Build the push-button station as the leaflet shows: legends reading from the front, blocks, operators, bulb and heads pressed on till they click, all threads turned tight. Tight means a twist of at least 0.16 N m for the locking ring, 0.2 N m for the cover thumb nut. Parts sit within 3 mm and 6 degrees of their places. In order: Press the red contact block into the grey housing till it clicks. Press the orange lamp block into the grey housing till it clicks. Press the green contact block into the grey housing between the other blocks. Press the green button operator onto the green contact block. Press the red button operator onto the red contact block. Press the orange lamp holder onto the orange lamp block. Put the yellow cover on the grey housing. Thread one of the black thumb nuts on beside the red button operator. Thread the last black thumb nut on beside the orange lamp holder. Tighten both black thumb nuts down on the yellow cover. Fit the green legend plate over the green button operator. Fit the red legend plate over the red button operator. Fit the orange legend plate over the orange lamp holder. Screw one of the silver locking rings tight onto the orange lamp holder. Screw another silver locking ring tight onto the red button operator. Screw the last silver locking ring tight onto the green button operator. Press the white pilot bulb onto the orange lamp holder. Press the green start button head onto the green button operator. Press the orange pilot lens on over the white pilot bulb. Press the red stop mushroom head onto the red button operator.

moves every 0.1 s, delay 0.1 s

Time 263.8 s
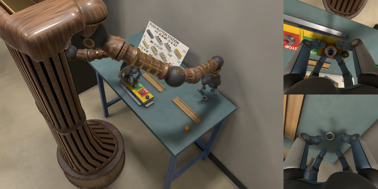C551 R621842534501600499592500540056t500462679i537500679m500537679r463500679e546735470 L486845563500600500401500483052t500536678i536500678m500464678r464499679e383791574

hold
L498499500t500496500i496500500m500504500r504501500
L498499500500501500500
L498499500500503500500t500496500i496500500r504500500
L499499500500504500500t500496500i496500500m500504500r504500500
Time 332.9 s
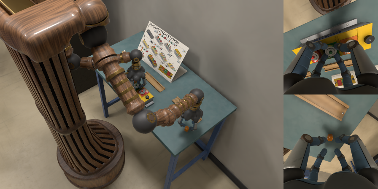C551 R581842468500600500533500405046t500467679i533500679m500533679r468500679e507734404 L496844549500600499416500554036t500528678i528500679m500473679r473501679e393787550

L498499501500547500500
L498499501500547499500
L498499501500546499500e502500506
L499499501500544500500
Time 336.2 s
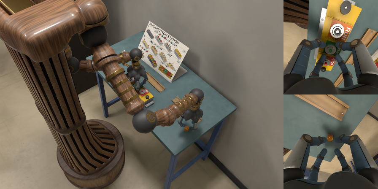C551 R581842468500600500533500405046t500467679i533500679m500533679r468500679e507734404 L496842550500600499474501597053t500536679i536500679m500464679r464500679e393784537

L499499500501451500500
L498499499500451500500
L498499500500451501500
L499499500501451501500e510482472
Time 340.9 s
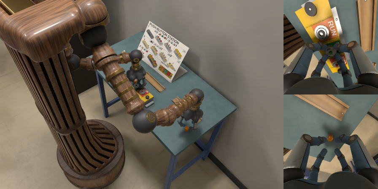C551 R581842468500600500533500405046t500467679i533500679m500533679r468500679e507734404 L496844550500600500549500587036t500527679i527496679m496472679r472503679e393787547

L498496500t500502500m501498500r498499500
L498490500t500503500i503501500m501497500r497499500
L495484506t500508500i508501500m502493500r493498500
L489481516500498500500t500506500i507502500m503494500r494498500
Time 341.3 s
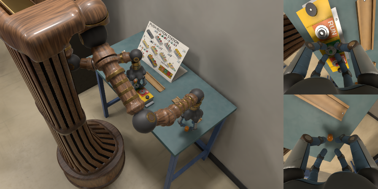C551 R581842468500600500533500405046t500467679i533500679m500533679r468500679e507734404 L496843550500600500549500587041t500530679i529497679m496470679r470503679e393787547

L482484529500495500500r496498500
L475489540500493500500i502502500e484508527
L471494547500492500500
L470498549500491500500m501500500r500499500
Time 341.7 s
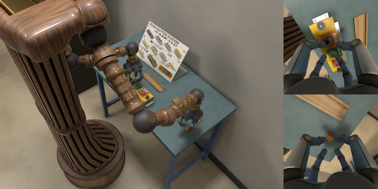C551 R581842468500600500533500405046t500467679i533500679m500533679r468500679e507734404 L489836561500600500543499590053t500536679i536499679m499464679r464501679e387789555

L470499549499490501500
L470499548499490501500
L469499548500490500500e476501542
L469498548500490500500e475499538
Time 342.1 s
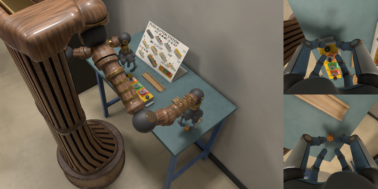C551 R581842468500600500533500405046t500467679i533500679m500533679r468500679e507734404 L477835583500600500529500596053t500536679i536500679m500464679r464500679e376792574

L469498549499490501500e476497532
L470499548499491501500e478496527
L473499544500493500500e480496520
L476499537500494500500e482496518
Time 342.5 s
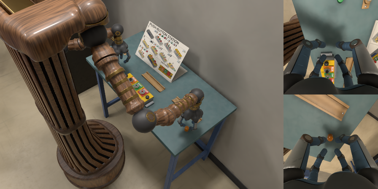C551 R581842468500600500533500405046t500467679i533500679m500533679r468500679e507734404 L463834604500600500515500599053t500536679i536500679m500464679r464500679e363791591

L481499528500496500500e486494521
L487499520500498500500e490494518
L493499511e497497509
L496499504500499500500
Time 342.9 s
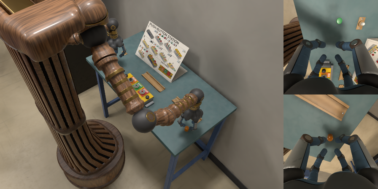C551 R581842468500600500533500405046t500467679i533500679m500533679r468500679e507734404 L455834618500600500508500600053t500536679i536500679m500464679r464500679e355788600

hold
hold
L499500502t500499500i499500500m500501500
L503502511t500495500i495500500m500506500r505500500
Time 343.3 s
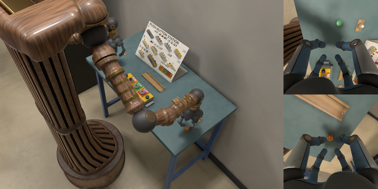C551 R581842468500600500533500405046t500467679i533500679m500533679r468500679e507734404 L455834619500600500507500600053t500536679i536500679m500464679r464500679e355788600

L508504521
L510506527t500495500i495500500m500506500r505500500e521503493
L511506528t500495500i495500500m500505500r505500500e521502496
L511506529501500500500t500498499i497500499m500503499r503500499e517498509
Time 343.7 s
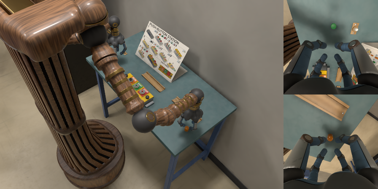C551 R581842468500600500533500405046t500467679i533500679m500533679r468500679e507734404 L458836627500600499508501600043t500531679i531500679m500469679r468500679e361789599

L511507531t500494497i491500496m500510496r509500496e509491532
L512507534t500498499i498500499m500503499r502500499e506486543
L513506536t500495499i493500498m500507498r506500498e509486539
L513505535t500493497i490500496m500510495r510500496
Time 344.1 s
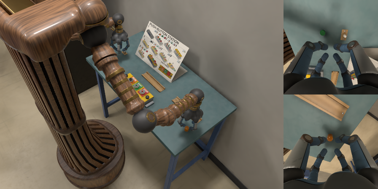C551 R581842468500600500533500405046t500467679i533500679m500533679r468500679e507734404 L464839640499600500508501600030t500526677i525500677m500476677r475500677e366785610

L512504530t500502502i503500502m500497502r497500502
L509503522t500504502i506500503r495500503
L505502514m500491504
L501500506
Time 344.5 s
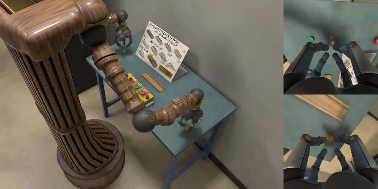C551 R581842468500600500533500405046t500467679i533500679m500533679r468500679e507734403 L469841653499600499508501600029t500525678i524500677m500477678r476500677e371780622

hold
hold
hold
hold
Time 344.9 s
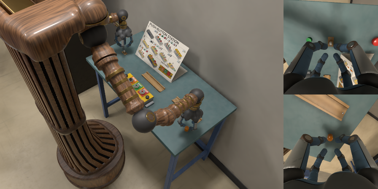C551 R581842468500600500533500405046t500467679i533500679m500533679r468500679e507734403 L470842655500600500508500600034t500527679i527500679m500473679r473500679e371780623

Le502501497
Le506505488
Le509508482
Le510508480
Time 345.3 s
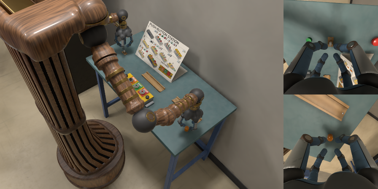C551 R581842468500600500533500405046t500467679i533500679m500533679r468500679e507734404 L470842655500600500507500600034t500527679i527500679m500473679r473500679e372781620

Le510507481
Le510506483
Le510506484
Le509505485
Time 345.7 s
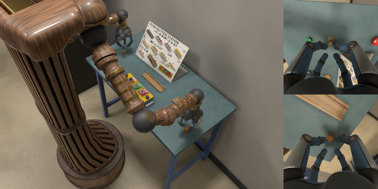C551 R581842468500600500533500405046t500467679i533500679m500533679r468500679e507734404 L470842655500600499508501600034t500527679i527500679m500473679r473500679e376784611

Le509503487
Le508503488
Le508503489
Le507502491
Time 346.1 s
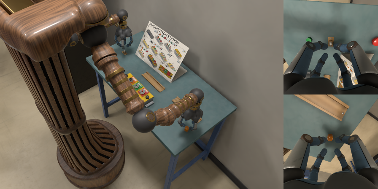C551 R581842468500600500533500405046t500467679i533500679m500533679r468500679e507734404 L470842655500600500508500600034t500527679i527500679m500473679r473500679e380786605

hold
hold
hold
L498512501
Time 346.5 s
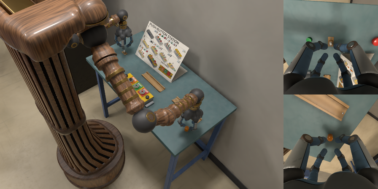C551 R581842468500600500533500405046t500467679i533500679m500533679r468500679e507734403 L470842655500600500508500600034t500527679i527500679m500473679r473500679e381787602

L497524502
L497527501
L497524501501500499500
L498518500
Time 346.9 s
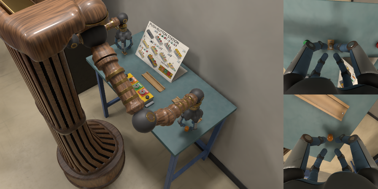C551 R581842468500600500533500405046t500467679i533500679m500533679r468500679e507734403 L469850655499600500508500600034t500527679i527500679m500473679r473500679e381787601

L498512499
L498506499
hold
hold
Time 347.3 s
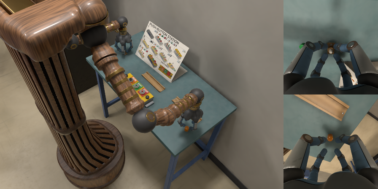C551 R581842468500600500533500405046t500467679i533500679m500533679r468500679e507734403 L469856655500600500508500600034t500527679i527500679m500473679r473500679e381788599

L499499500500501500500t500498500i497500500m500503500r502500500
Lt500495500i495500500m500505500r505500500
hold
L499500500500499500500t500495500i495500500m500505500r505500500
